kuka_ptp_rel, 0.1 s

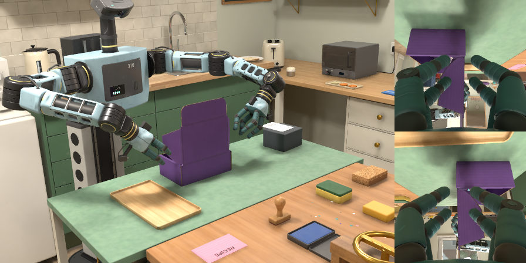R joints 106 68 -117 101 -45 50 26, 502 -196 131, 16 69 -71, -97 23 1, 27, tips 19 -22 131, 19 21 131, -19 21 131, -19 -22 131. L joints 90 31 -100 48 -38 83 -4, 583 148 133, -17 -68 -71, 97 -23 0, 27, tips 19 22 131, 19 -21 131, -19 -22 131, -19 22 131. Torso joints 645. Base. Camera 1486 -1147 653, -62 72 -31, 76 65 -4

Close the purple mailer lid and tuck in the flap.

R: PTP_REL {A1 0.15, A2 -0.67, A3 -0.18, A4 1.19, A5 -0.88, A6 -1.97, A7 1.76}
R: GRIP(26.9)
L: PTP_REL {A1 0.07, A2 0.48, A3 0.18, A4 2.93, A5 -0.05, A6 -2.21, A7 1.19}
